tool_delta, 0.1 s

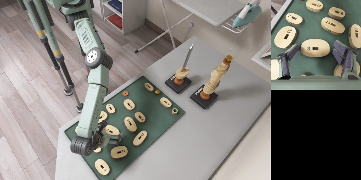R -93 911 355, 35 76 54, 86 -4 -50, 105. Base. Camera 937, 3 83 56, 100 -4 0

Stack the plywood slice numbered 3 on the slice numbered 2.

R500500500500500500476 B500500500
